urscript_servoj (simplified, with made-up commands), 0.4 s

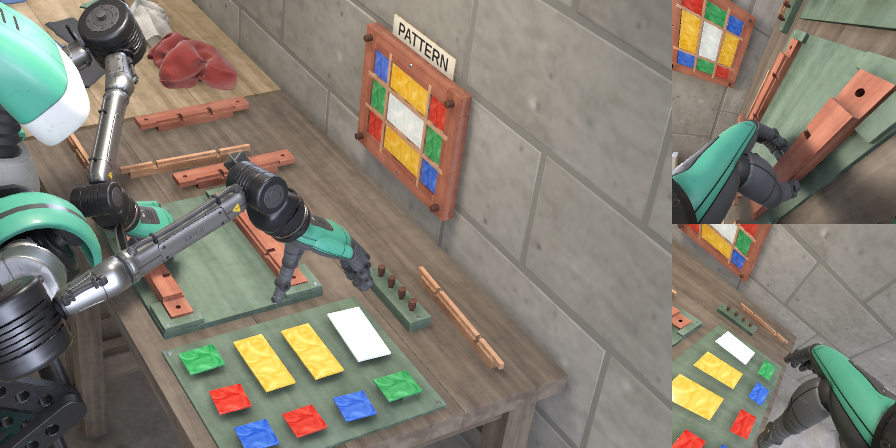R joints 61 121 -22 118 113 -65 15, 432 -412 231, 0 0 -100, 100 0 0, 96, tips 15 -12 123, 21 106 124, 4 106 125, -13 107 122, -28 104 102. L joints 133 2 -104 129 83 -102 115, 335 -4 30, 0 41 -91, -100 0 0, 32, tips 15 -21 124, 24 -69 125, 7 -69 125, -10 -43 56, -22 -42 51. Torso joints 129. Base. Camera -173 -1449 1159, 43 71 -57, 88 -48 7
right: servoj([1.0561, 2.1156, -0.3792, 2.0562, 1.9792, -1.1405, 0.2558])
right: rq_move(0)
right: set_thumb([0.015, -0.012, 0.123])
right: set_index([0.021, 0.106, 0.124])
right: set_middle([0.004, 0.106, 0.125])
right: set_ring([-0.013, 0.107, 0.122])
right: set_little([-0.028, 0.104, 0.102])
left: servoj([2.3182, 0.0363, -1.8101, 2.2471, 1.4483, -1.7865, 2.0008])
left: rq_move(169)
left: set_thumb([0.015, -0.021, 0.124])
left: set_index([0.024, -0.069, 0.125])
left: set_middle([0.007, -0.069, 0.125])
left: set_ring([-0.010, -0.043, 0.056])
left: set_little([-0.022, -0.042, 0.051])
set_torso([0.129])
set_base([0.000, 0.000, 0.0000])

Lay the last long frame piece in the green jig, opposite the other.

right: servoj([1.0541, 2.1146, -0.3781, 2.0551, 1.9787, -1.1406, 0.2559])
left: servoj([2.3063, 0.0253, -1.8284, 2.2451, 1.4322, -1.7785, 2.0144])
left: rq_move(204)
